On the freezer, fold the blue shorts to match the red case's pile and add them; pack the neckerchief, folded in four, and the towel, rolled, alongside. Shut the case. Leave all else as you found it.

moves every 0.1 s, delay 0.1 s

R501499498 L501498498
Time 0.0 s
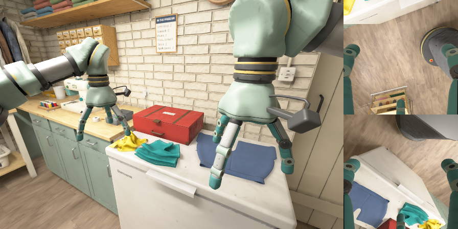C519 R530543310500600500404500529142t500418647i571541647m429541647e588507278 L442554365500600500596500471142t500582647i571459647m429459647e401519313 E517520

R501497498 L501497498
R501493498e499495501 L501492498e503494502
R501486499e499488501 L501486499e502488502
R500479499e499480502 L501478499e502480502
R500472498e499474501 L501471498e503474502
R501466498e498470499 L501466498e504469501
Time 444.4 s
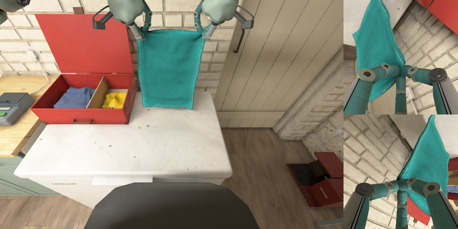C547 R523543383480580557409507459002t500491643i507498641m493507643e588501303 L473543383519580557409493540005t500511644i509495643m491495644e406517311 E500548

R500501533506500499500 L499501533506500500500
R500502533506500500500 L499502533506500500500
R500503533506500500500 L499502534506499500500
R500504533506500500500 L500504533506499500500
R501505533506501500500 L500505533506499500500
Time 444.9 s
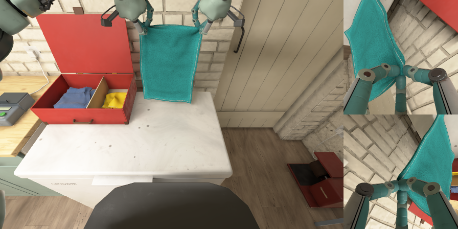C547 R523544398480575563409511459002t500491643i507498641m493507643e582506309 L473544398519575563409490540005t500511644i509495643m491495644e412521315 E500548

R500506533506501500500 L500506533506500500500
R500507533506501500500 L500507533506500500500
R500507533506500500500 L500507533506499499500
R500508533505501500500 L500508533506499499500
R500508531505501500500 L500508531506499500500
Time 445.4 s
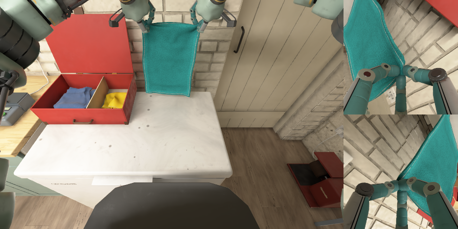C547 R523547413481570569409514461002t500491643i507498641m493507643e576512314 L473547412519570569409487538005t500511644i509495643m491495644e419526319 E500548

R500508529505501501500 L500509529505499500500
R500507523505500501500 L500507523504500500500
R500506517504500500500 L500505517503500500500
R500507508 L500507508
R500510500501500500500 L500510500
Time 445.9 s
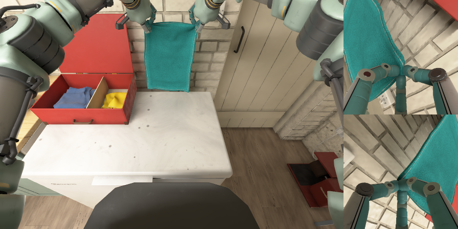C547 R523551425481566573409515462002t500491643i507498641m493507643e568520319 L473551424518566573408485537005t500511644i509495643m491495644e427530322 E500548

R500515492499500500500 L499515493500500500500
R500519487498500500500 L499519488499500500500
R500521484497500500500e508504500 L500521484497500500500
R501520482496500500500 L500520481496500500500
R501517478494499500500 L500516478494500500500
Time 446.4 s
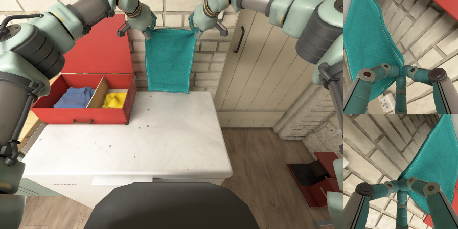C547 R523557423481567572409515462002t500491643i507498641m493507643e570522319 L473557423518566572408485537005t500511644i509495643m491495644e424534322 E500548

R501513474493499500500 L499513475493501500500
R500510471492499500500 L500510471492501500500
R500508468491499500500 L500508468491501500500
R501507467491499499500 L500507467491501500500
R500507466491499499500 L499507466491501500500
